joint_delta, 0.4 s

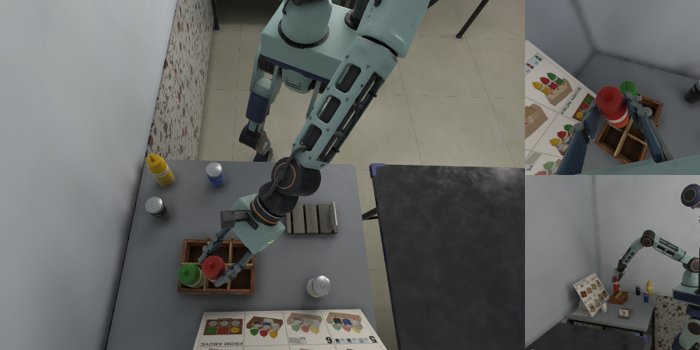R joints -46 53 -40 94 -23 11 -105, 716 81 208, 64 -31 -70, -43 -90 1, 49. Torso joints 408. Base. Camera 759 194 872, -39 -16 -91, -43 90 3

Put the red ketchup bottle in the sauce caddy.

R502503502495500496501492 B500500500
